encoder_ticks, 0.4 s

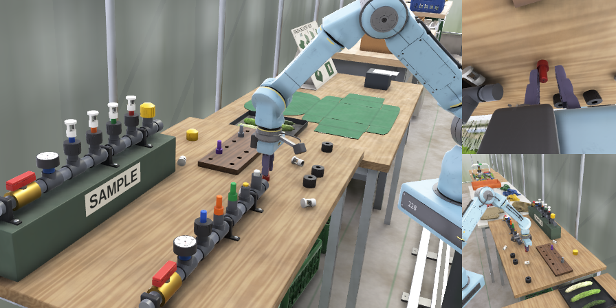R joints 11 43 -22 103 13 45 -14, 523 -231 32, 0 0 -100, -70 -71 0, 24. Torso joints 512. Base. Camera 1078 882 571, -35 -86 -37, -93 36 5
2177,2539,1798,3220,2191,2556,1886,24,512,0,0,2048

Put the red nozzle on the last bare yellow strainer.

2176,2539,1797,3220,2192,2557,1890,10,512,0,0,2048
